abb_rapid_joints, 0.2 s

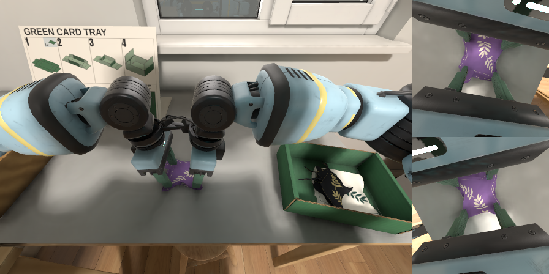R joints 128 17 -89 104 93 -82 -1, 460 22 797, 0 16 -99, 100 -2 -1, 59. L joints 123 36 -82 115 92 -87 -14, 460 93 796, -2 -17 -99, -100 6 1, 55. Torso joints 247. Base. Head 0 46. Camera 242 0 1148, 70 0 -72, 0 -100 0
T_ROB_R: MoveAbsJ [128.3,16.6,-88.6,104.3,92.6,-82.0,-1.0], vmax, fine, tool0;
T_ROB_R: g_MoveTo 59.3;
T_ROB_L: MoveAbsJ [122.7,35.9,-82.3,115.4,92.4,-86.7,-13.9], vmax, fine, tool0;
T_ROB_L: g_MoveTo 55.2;
Set_torso [247.0];
Set_base [0.0,0.0,0.0];
Set_head [-0.1,45.8];

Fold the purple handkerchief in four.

T_ROB_R: MoveAbsJ [128.0,16.6,-88.8,104.2,92.3,-81.8,-1.0], vmax, fine, tool0;
T_ROB_L: MoveAbsJ [122.3,35.9,-82.6,115.3,91.9,-86.5,-14.0], vmax, fine, tool0;
Set_base [0.1,-0.1,0.0];
